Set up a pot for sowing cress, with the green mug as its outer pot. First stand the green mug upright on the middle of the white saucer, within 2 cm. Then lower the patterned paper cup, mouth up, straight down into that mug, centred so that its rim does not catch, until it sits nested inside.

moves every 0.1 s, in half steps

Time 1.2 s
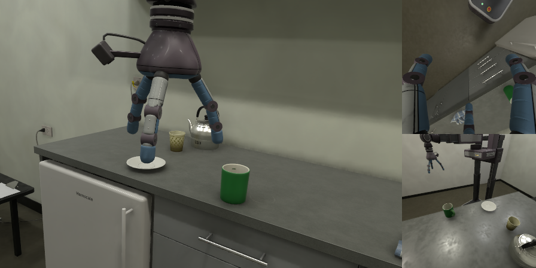C514 R489528356500600500517500599142t500418647i571541647m429541647e464467360

hold
R500504500
R500514500e500514500
R500530500e500530500
R500546500e500544500
R500562500e500554500
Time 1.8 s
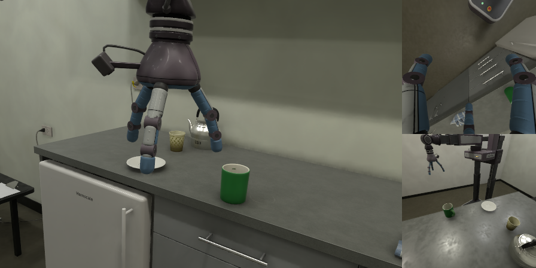C514 R489532356500600500517500599142t500418647i571541647m429541647e464470360

R500572500e500560500
R500574500e500562500
R500576500e500562500
R500574500e500562500
R500574500e500562500
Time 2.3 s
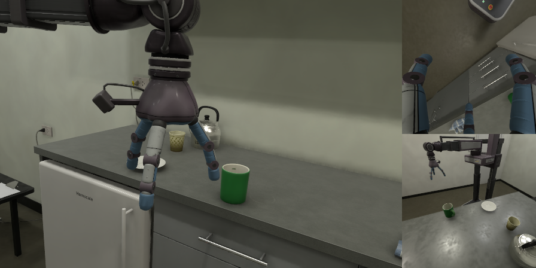C514 R489545356500600500517500599142t500418647i571541647m429541647e464483360

R500574500e500562500
R500574500e500562500
R500574500e500562500
R500574500e500562500
R500566500e500562500
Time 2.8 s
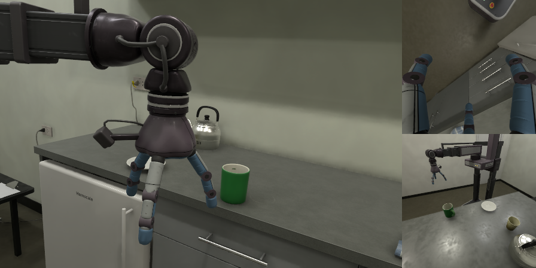C514 R489558356500600500517500599142t500418647i571541647m429541647e464495360

R500554500e500554500
hold
hold
hold
hold
R506500512t500502500i498499500m502499500
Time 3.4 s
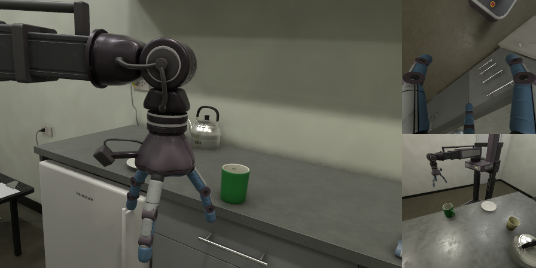C514 R489563356500600500517500599142t500418647i571541647m429541647e464502360

R515500528500498500500t500508500i493496500m507496500
R524500551500496500500t500512500i490494500m510494500
R531500569500496500500t500505501i496498501m504498501
R540500592500494500500t500512502i483490503m517490503
R550500609500492500500t500499499i498499499m502499499
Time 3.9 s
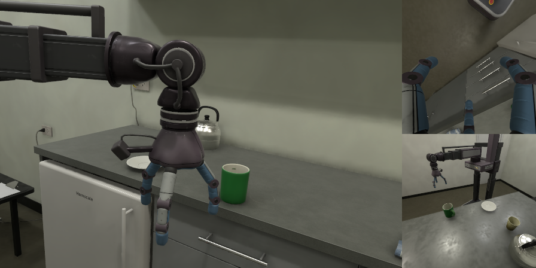C514 R493563364500600500515500599128t500428648i562536648m438536648e469502368

R554500623500492500500t500499498
R557500628500492500500t500498499i503502498m497502498
R557500628502492499500t500514502i483490501m517490501
R557500628502492499500t500501500i501501500m499501500
R557500628502492499500
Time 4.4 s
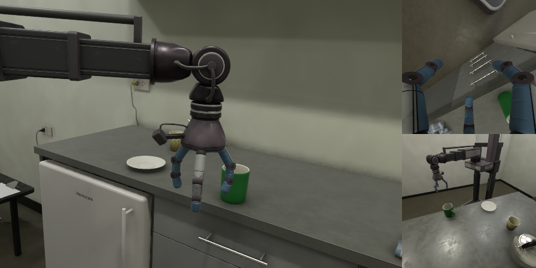C514 R505563391500600500509500600103t500437648i550529648m450529648e480502389

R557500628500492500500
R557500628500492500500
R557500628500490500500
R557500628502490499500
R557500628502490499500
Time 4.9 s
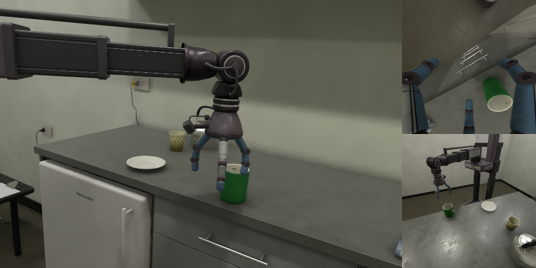C514 R517563416500600499503501600121t500431647i559534647m441534647e492502411

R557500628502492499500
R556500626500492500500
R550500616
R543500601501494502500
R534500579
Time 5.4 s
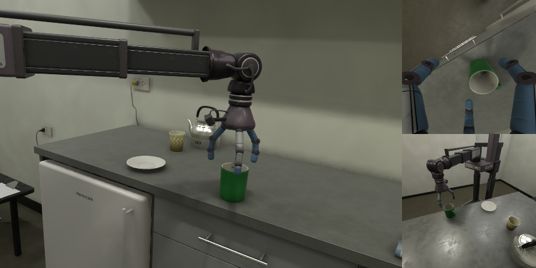C514 R527563438500600499499501600121t500431647i559535647m441534647e504502432

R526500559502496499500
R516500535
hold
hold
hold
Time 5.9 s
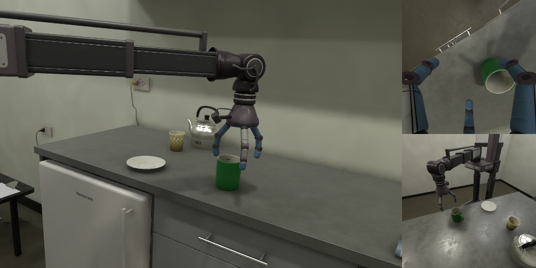C514 R531563448500600500497500600121t500431647i559535647m441534647e507502439

hold
R498500510t500505500i497498500m503498500
R497500520
R494500537t500505500i497498500m503498500
R494500550i497498500m503498500
R492500567i497498500m503498500
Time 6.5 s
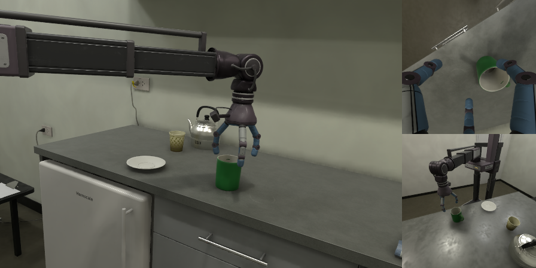C514 R530563453500600500497500600111t500437647i555532647m445532647e507502443

R488500578t500502500i497498500m503498500
R487500579t500501500i497498500m503498500
R489500571t500511500i485491500m515491500
R491500556t500501500i498499500m502499500
R495500543i503502500m497502500
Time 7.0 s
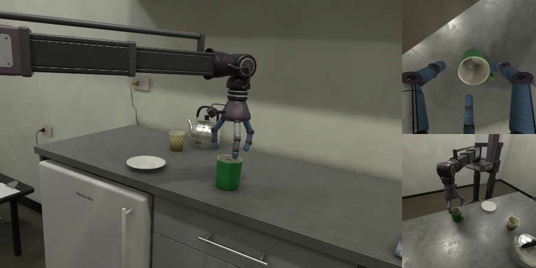C514 R528563467500600500497500600095t500442647i547527647m453527647e505502455

R496500527
hold
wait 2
R500502500
R500510500e502510499
R500528500e502528499
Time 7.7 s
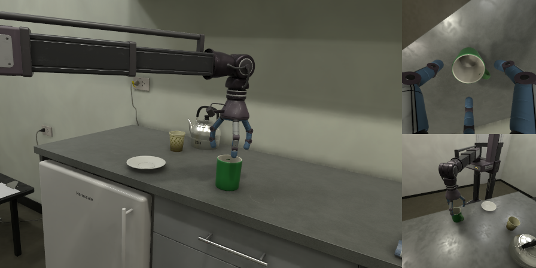C514 R528564470500600500497500600105t500439647i552530647m448530647e505502458

R500546500e502544499
R500562500e502556499
R500568500e502560499
R500562500e502562499
R500548500e502548499
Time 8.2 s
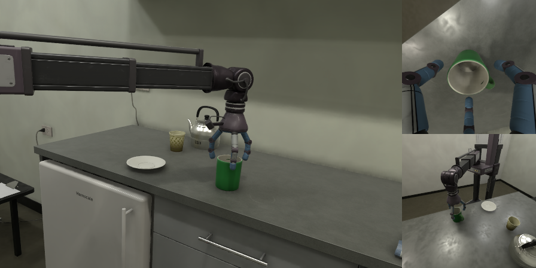C514 R528573470500600500497500600105t500439647i552530647m448530647e505513458

hold
hold
hold
hold
R498500496t500507500i497498500m503498500
R497500495t500512500i492495500m508495500
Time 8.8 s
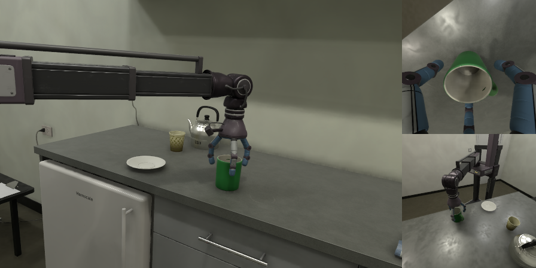C514 R528578470500600500497500600105t500439647i552530647m448530647e505516458

Rt500512500i491495500m509495500
Ri490494500m510494500
Rt500504500i490494500m510494500
Rt500503500i490494500m510494500
Rt500507500i496497500m504497500
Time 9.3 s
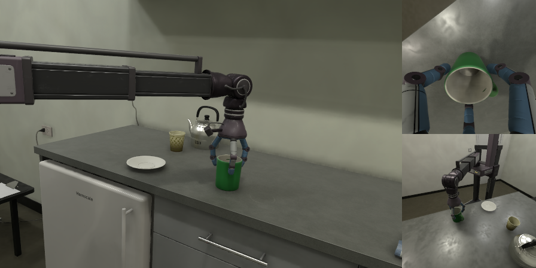C514 R527578469500600500497500600075t500453647i539522647m461522647e505516458

Rt500505499i493496498m507497498
Rt500518496i477488493m523488493
Rt500529491i463479484m537480484
Rt500533489i459477480m540477480
hold
Rt500531490
hold
Ri460476480m540478480
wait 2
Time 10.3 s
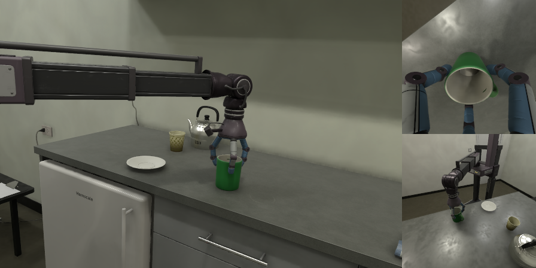C514 R527578469500600500497500600071t500456646i538522647m463521646e505516458

R500496500
R500482500e502482499
R500464500e502466499
R499450498e502452499
R499448498e502452499
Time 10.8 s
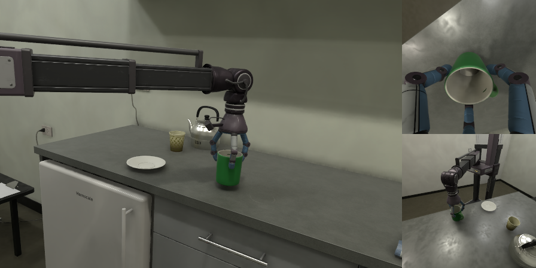C514 R527573469500600500497500600071t500456646i538522647m463521646e505512458

R499462498
R500480500
hold
hold
Rm540479480
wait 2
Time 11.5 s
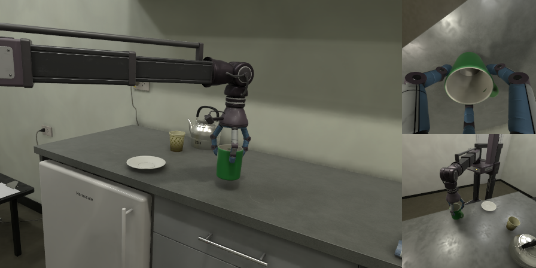C514 R527569469500600500497500600071t500456646i538522647m463521646e505507458

R487500505
R472500512
R448500522
R431500531
R407500541
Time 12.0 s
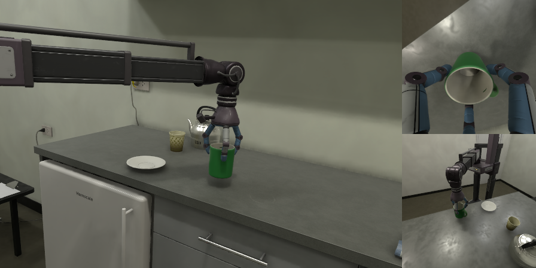C514 R520569473500600500497500600071t500456646i538522647m464521646e499507460

R391500550
R377500554
R374500556
R372500557501498502500
R372500557
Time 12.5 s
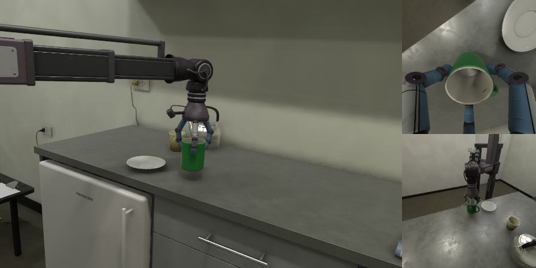C514 R496569484500600500496500600071t500456646i538522647m464521646e477507469

R372500557
R372500557
R372500557
R374500556i459478480m540479481
R384500550
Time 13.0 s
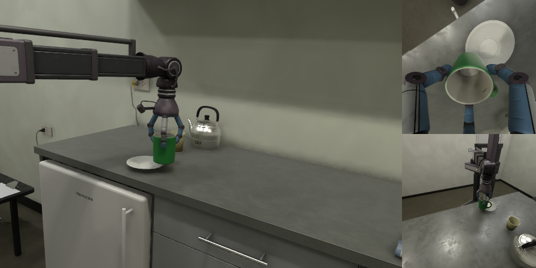C514 R473569494500600500496500600071t500456646i538522647m464521646e454507478

R401500544
R423500535
R441500526
R464500517
R481500507
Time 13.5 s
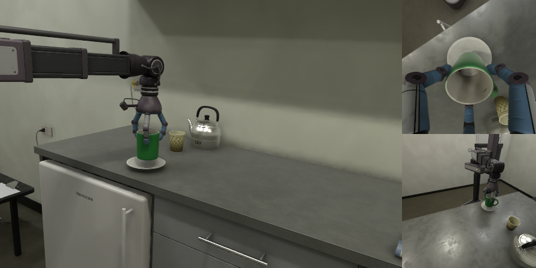C514 R457569502500600500496500600071t500456646i538522647m463522646e441507483

hold
hold
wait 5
R499504498e500508500
R499518498e500520500
R499534498m541480481e500536500
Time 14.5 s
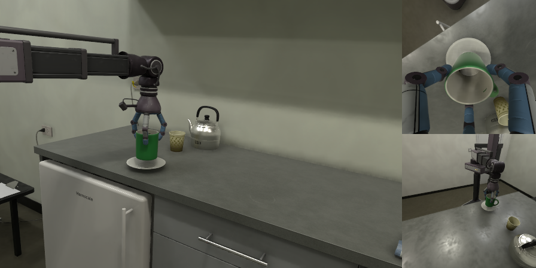C514 R457570502500600500496500600071t500456646i538522647m463522646e440508483

R500544500e500546500
R500542500e501544502
R500528500e501530502
hold
hold
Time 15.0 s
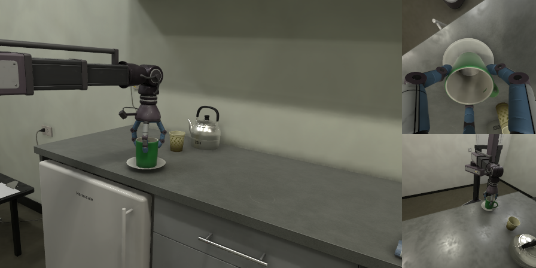C514 R457577502500600500496500600071t500457646i538522646m464522646e440515483

hold
R500498500
hold
hold
hold
R500502500t500526493i464481485m536482485
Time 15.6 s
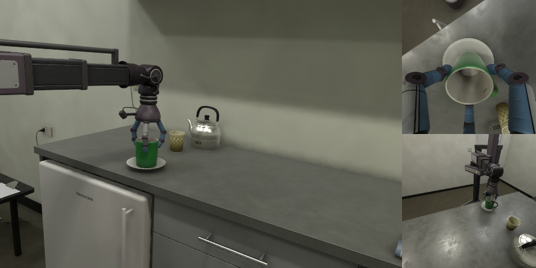C514 R457576502500600500496500600071t500457646i538522647m464522646e440515483

Rt500511498i484491496m516492496
Rt500499500i500500501m500500501
R500500500t500499500i501500500m499500500
Rt500499500i501501500m499501500
Rt500498500i501501500m499501500
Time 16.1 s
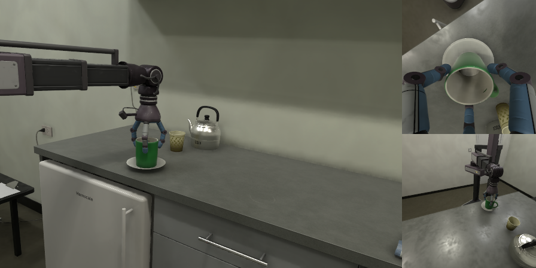C514 R457577502500600500496500600076t500454646i540523647m461523647e440515483

Rt500496500i503502500m496502500
Rt500491500i507504500m491505500
Rt500493501i506503500m493504500
Rt500496501
Rm499500500
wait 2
R500496500
R500484500e500484500
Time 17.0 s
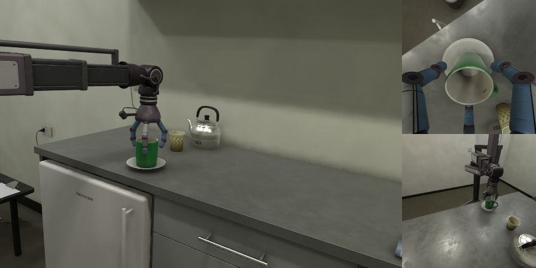C514 R457577502500600500496500600092t500445647i547527647m454527647e440515483

R500466500e500466500
R500450500e500452500
R499440498e500442500
R499444498e500444500
R500456500e500458500
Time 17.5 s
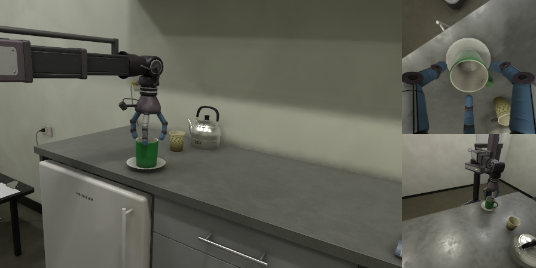C514 R457568502500600500496500600092t500445647i547527647m454527647e440506483

R500476500
hold
hold
hold
R507500514500502500500t500502500i498499500m502499500
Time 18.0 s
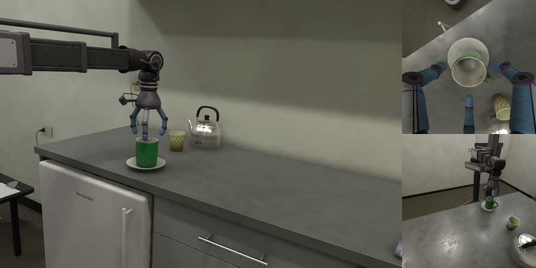C514 R457565502500600500496500600092t500445647i547527647m454527647e440503483

R514500531500506500500t500506500i493496500m507496500
R522500556500510500500t500502500i498499500m502498500
R530500577500514500500t500499500i502501500m498501500
R540500601500518500500i503502500
R549500621500522500500
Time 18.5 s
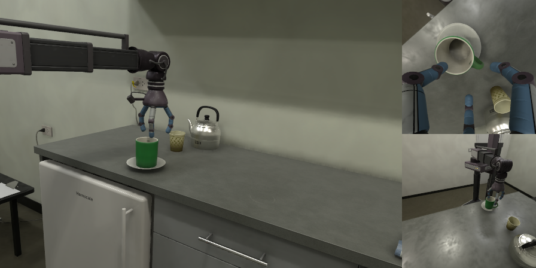C514 R462565515500600500504500600089t500447647i546526647m455526647e445503494

R553500634500524500500
R553500639500524500500
R556500640500526500500
R555500638502524499500
R550500627502522499500
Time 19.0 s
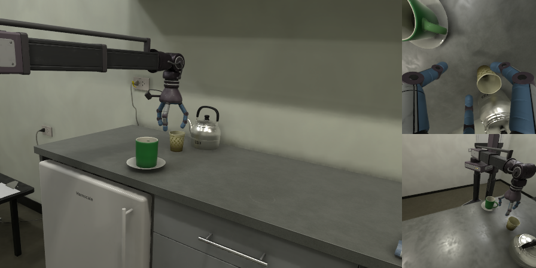C514 R473565542500600500521500598090t500447647i546527647m454527647e457503520

R543500610502520499500
R532500585500516500500
R526500563500512500500
R516500539
hold
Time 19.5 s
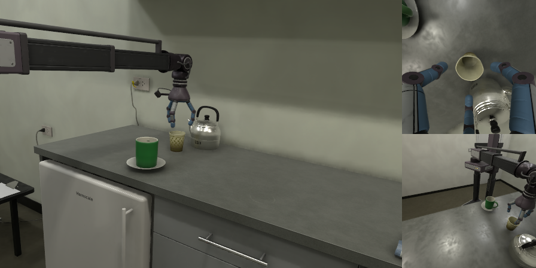C514 R479565557500600500530500595090t500447647i546527647m454527647e464503537

hold
hold
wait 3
R500510500e499512498
R500528500e499528498
R500548500e499546498
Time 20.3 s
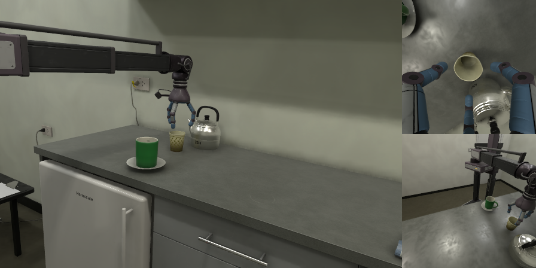C514 R479566558500600500530500595090t500447647i546527647m454527647e464505538

R500560500e499556498
R500560500e499560498
R499548498e499548498
hold
R499512498
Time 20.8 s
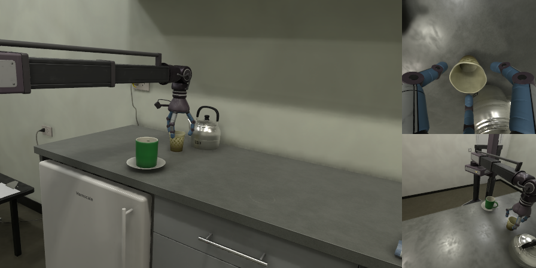C514 R479577558500600500530500595090t500447647i546527647m454527647e464515537

R500502500
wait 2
R499500498t500503500i498498500m503498500
R498500496t500505500i496498500m504498500
Ri496498500m504498500
Rt500505500i496498500m504498500
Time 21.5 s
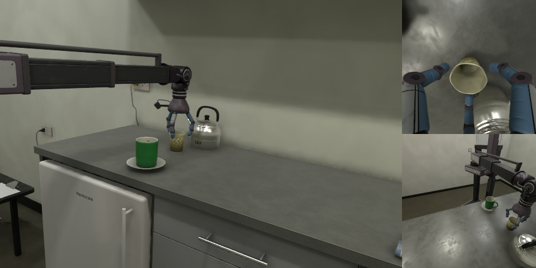C514 R479577557500600500530500595082t500451647i543525647m457525647e464515537

R499500498t500505500i496497500m504497500
Rt500505500i496497500m504497500
Rt500505500i496497500m504497500
Rt500505500i495498500m505498500
Rt500505500i495498500m505498500
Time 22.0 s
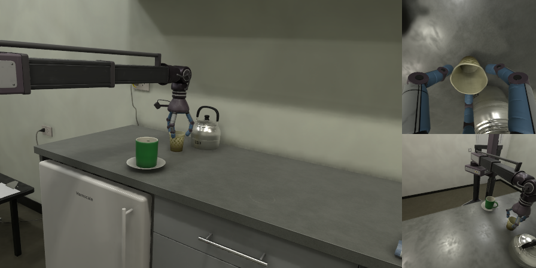C514 R479577557500600500530500595068t500459647i537521647m463521647e464515537

Rt500506500i495497500m505498500
Rt500506500i495497500m505497500
Rt500502499i498498499m502498499
Rt500504498i495497498m505497498
hold
Rt500504499m504497499
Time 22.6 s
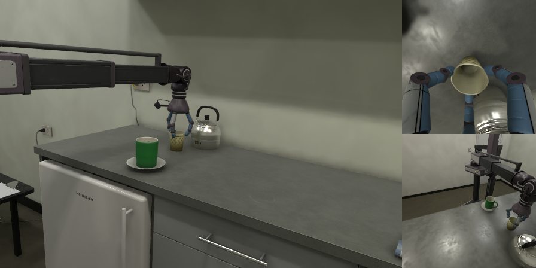C514 R479577557500600500530500595061t500463646i534520646m466520646e464515537

hold
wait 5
R500496500
R500486500e500486500
R500470500e500470500
R500450500e500456500
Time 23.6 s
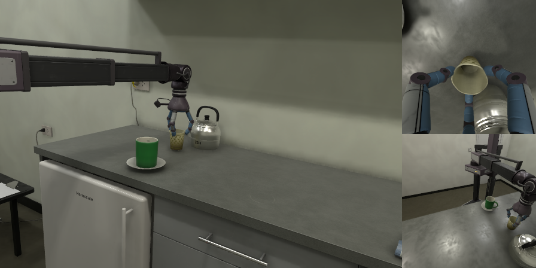C514 R479574557500600500530500595060t500463646i533519646m466519646e464514537

R500434500e500444500
R500426500e500440500
R500426500e500438500
R500426500e500438500
R500426500e500438500
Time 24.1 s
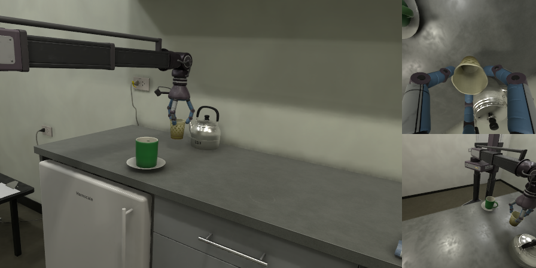C514 R479562557500600500530500595060t500463646i533519646m466519646e464502537

R500426500e500438500
R500426500e499438498
R500428500e499438498
R500438500e499438498
R500454500e499454498
